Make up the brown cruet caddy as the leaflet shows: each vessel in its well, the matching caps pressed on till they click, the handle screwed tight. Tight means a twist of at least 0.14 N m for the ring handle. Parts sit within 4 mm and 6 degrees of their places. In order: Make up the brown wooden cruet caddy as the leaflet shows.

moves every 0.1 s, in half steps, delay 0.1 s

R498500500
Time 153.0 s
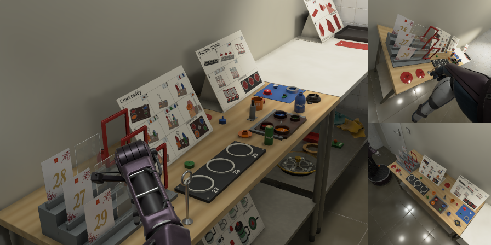C525 R474657478500600500505500600081t513490603i518589604m503590605r489590602l476588586e494639396

R498496500
R498490500e500492500
R496482499e500482498
R496474497e502474498
R496466497e502468498
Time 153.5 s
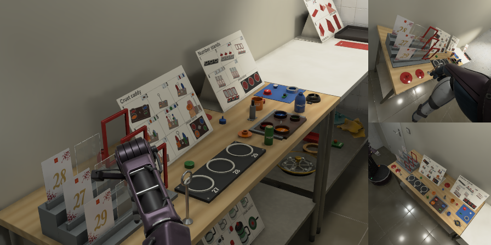C525 R474655478500600500505500600081t513490603i518589604m503590605r489590602l476588586e494638396

R498460500e502462500
R498452500e500456502
R498444500e498454502
R498446500e498454502
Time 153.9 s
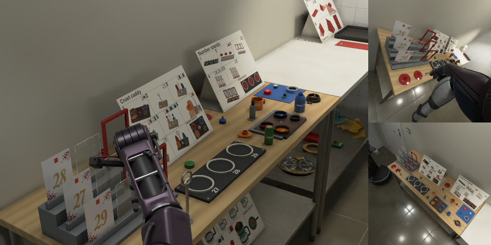C525 R474647478500600500505500600081t513490603i518589604m503590605r489590602l476588586e494630397

R498450500e500454500
R498454500e500454500
R498454500e500456500
R496456497e502458498
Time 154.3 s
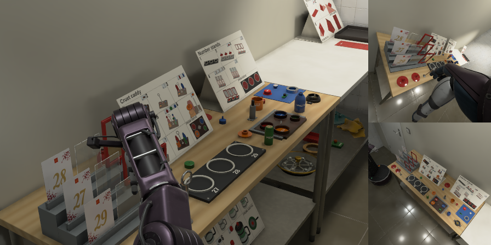C525 R474636478500600500505500600081t513490603i518589604m503590605r489590602l476588586e493620397

R496456497e502458498
R498458500e502458498
R498456500e500458500
R496456499e500458500
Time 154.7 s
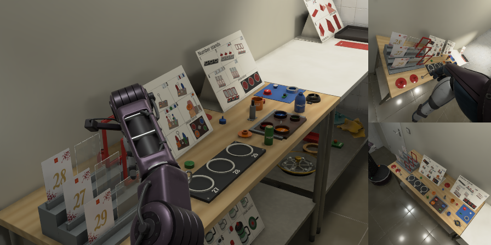C525 R474627478500600500505500600081t513490603i518589604m503590605r489590602l476588586e493611397

R496458499e502458500
R498456500e502458500
R498454500e502456500
R498456498e502456498
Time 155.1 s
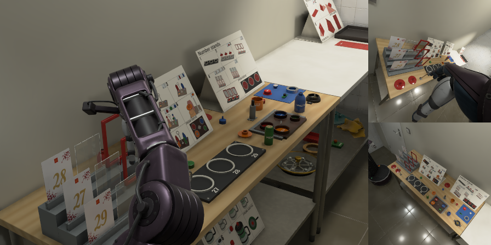C525 R474619478500600500505500600081t513490603i518589604m503590605r489590602l476588586e493603397

R496456497e502456498
R498456500e502456498
R498450500e500454500
R496456499e500456500
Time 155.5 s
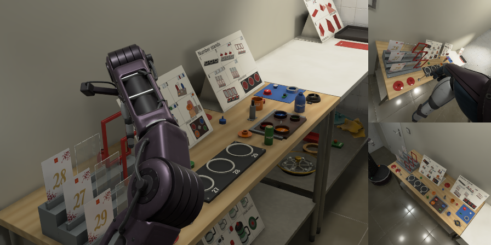C525 R474609478500600500505500600081t513490603i518589604m503590605r489590602l476588586e493593397

R496456499e500458500
R496458499e502458498
R498456500e502458500
R498456498e502458498
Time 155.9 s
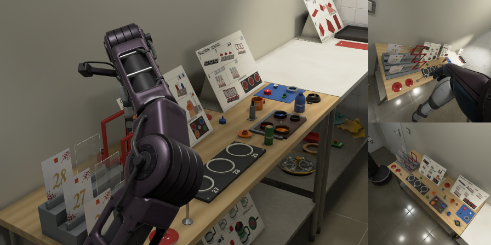C525 R474600478500600500505500600081t513490603i518589604m503590605r489590602l476588586e493584397

R498456498e500458500
R496456499e500458500
R496458499e502458500
R496458499e502458498
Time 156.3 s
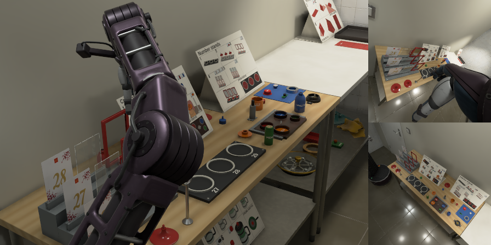C525 R474591478500600500505500600081t513490603i518589604m503590605r489590602l476588586e493575397

R498456500e502458498
R498458500e502458498
R496466497e507460497
R496474497e507468497
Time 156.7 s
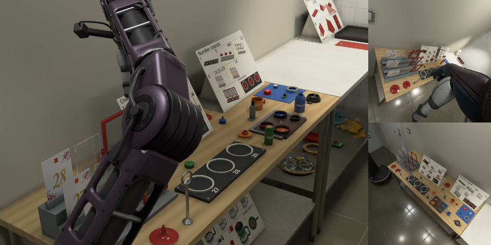C525 R474583478500600500505500600081t513490603i518589604m503590605r489590602l476588586e493566397

R498482500e504480499
R498492500
hold
hold
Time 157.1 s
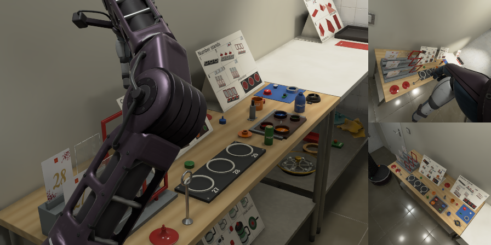C525 R474579478500600500505500600081t513490603i518589604m503590605r489590602l476588586e494562396

hold
R490506498t500504501i500496501m500495500r500495500l500497502
R482520499500502500500t500512501i500488501m500488500r500488500l500491504e508506501
R468540498500506500500t500512501i500487501m500488500r500488500l500491504e515514507
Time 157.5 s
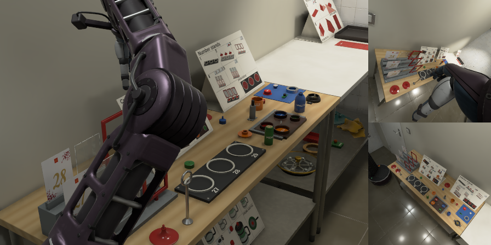C525 R474580478500600500505500600081t513492604i518586605m503587605r490586602l476586587e494562396

R455556500500508500500t500512500i500489500m500488500r500489500l501492503e518518511
R443572500500510500500t500511500i500489500m500488500r500488500l501488502e515520519
R435582500500512500500t500511500i500489500m500488500r500488500l500483502e506516523
R433588500500512500500t500512500i500489500m500488500r500488500l500486501e495510526
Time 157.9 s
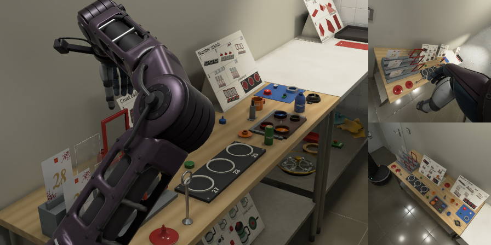C525 R464593478500600500511500599049t513508605i518569606m503570605r490570602l477571592e497565399

R431586500500512500500t500511500i500490500m500489500r500489500l500495500e490510533
R431588498500512500500t500508500m500495500r500495500l500496500e483508538
R433588498500512500500t500503500m500496500r500497500e473500540
R433588498500512500500t500502499i500497499e460494540
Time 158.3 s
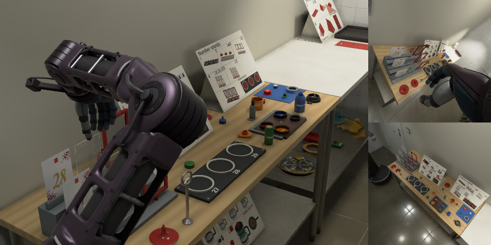C525 R451611478501600500520500598026t513520605i518558606m503559605r490559602l477561592e495567405

R431588498500512500500t501509498i500494499m500496499e459504549
R431586498500512502500t500501500i500500499m500499500r500499500e459516560
R435584500500512502500i500502500m500501500
R441578500500512500500
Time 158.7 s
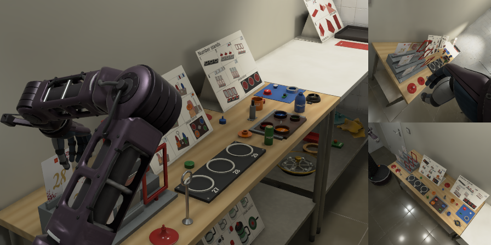C525 R438629478500600500528500596019t513524604i518555605m503556605r490558602l477559592e486567415

R447570499500510500500m500501500
R460548497502506500500
R476530498502504500500
R488512498
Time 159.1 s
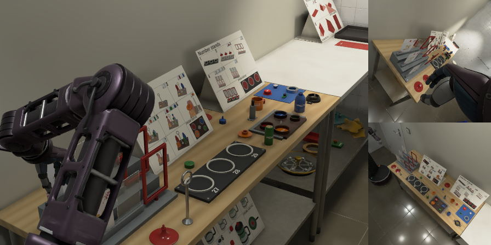C525 R428642478500600500534500594023t513522604i518557605m503557605r490558602l477559592e476570425

hold
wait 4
R496498497
hold
R494498497
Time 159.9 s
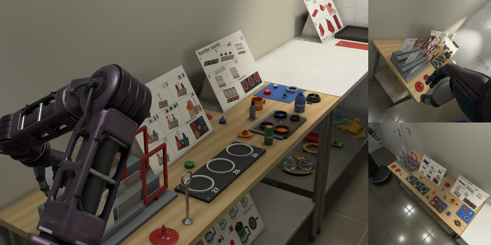C525 R428643478500600500534500594023t513522604i518557605m503557605r490558602l477559592e474571426

hold
hold
hold
B501497502
B502492505
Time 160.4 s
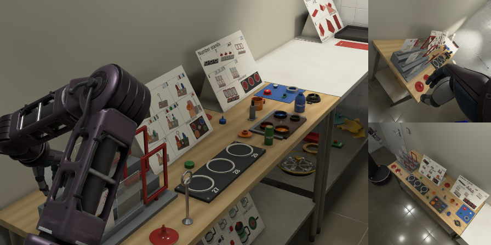C525 R427643478500600500534500594023t513522604i518557605m503557605r490558602l477559592e474571426

B504485509
B505479513
B507473518
B509467521
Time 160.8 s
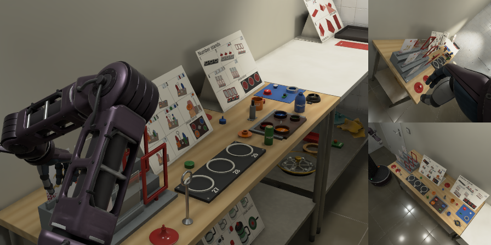C525 R430643480500600500532500595023t513522604i518557605m503557605r490558602l477559592e478571429

B511461524
B512456528
B513452531
R502500500 B515448534
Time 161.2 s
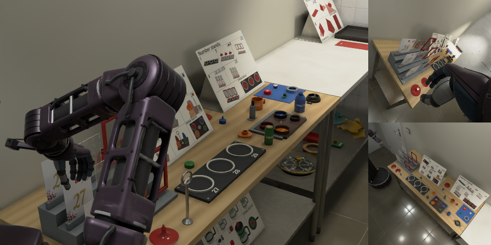C525 R438643485500600500524500597023t513522604i518557605m503557605r490558602l477559592e488571437

B516444536
B517441538
B518438540
B519436541
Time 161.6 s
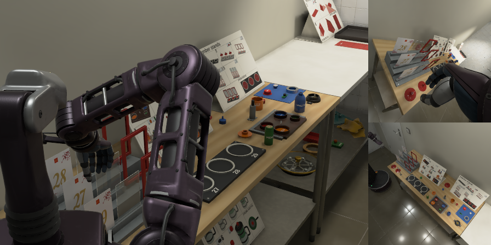C525 R448643493500600500514500599023t513522604i518557605m503557605r490558602l477559592e502571450

B519435542
B520432544
B519433543
B519432543
